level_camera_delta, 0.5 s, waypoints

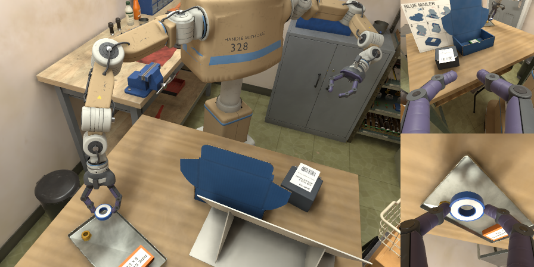R -276 816 513, 1 94 -33, 100 0 2, 47, tips 0 -32 146, 0 32 147. L 564 632 949, -70 34 -63, -67 0 74, 28, tips 0 22 146, 0 -23 146. Base. Camera 887, 3 68 73, 100 -4 0

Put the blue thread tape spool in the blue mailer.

R655486619524475503485t500514497i500479495 L500500500500500500501t500500500i500500500 B500500500
